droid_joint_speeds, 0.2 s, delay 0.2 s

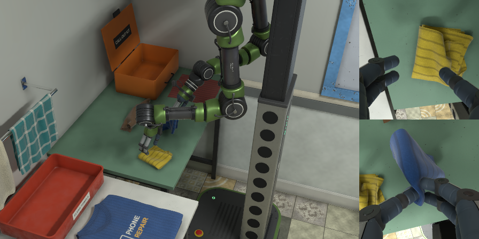R joints -53 -23 113 2 -40 147, 321 31 146, 40 0 -92, -21 -97 -9, 0, tips 0 -7 141, 12 9 145, -12 12 145. L joints 24 -15 104 35 -107 53, 352 265 102, 15 0 -99, -25 -97 -4, 54, tips 0 36 145, 12 -35 147, -12 -35 146. Torso joints 799. Base. Camera -278 1647 1401, 27 -75 -60, -94 -34 1

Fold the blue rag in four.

[-0.01, 0.00, 0.00, -0.01, 0.00, 0.01, 1.00, 0.000, 0.000, 0.000, 0.000, 0.000, 0.000, 0.000, 0.000, 0.000, 0.01, 0.00, 0.00, 0.00, -0.01, 0.00, 0.57, 0.000, 0.000, 0.000, 0.000, 0.000, 0.000, 0.000, 0.000, 0.000, 0.000, 0.000, 0.000, 0.00]
